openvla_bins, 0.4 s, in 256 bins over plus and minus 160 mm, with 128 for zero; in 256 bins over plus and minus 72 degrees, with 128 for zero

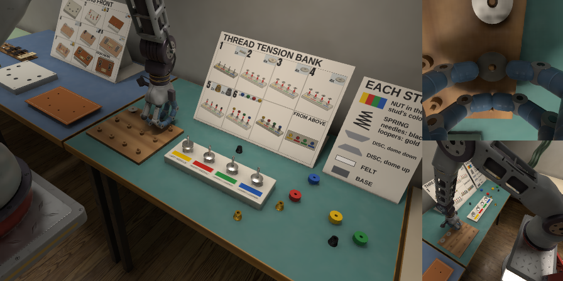R -159 -55 950, -7 79 61, 54 -49 69, 25, tips 18 -20 131, 18 21 131, -18 5 130, -18 -7 130. Base. Camera 575, 6 -78 -62

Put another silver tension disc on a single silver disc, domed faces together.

135 108 105 128 128 128 20 128 128 128 128 128 128 128 128 128 128 128 128 128 128 128
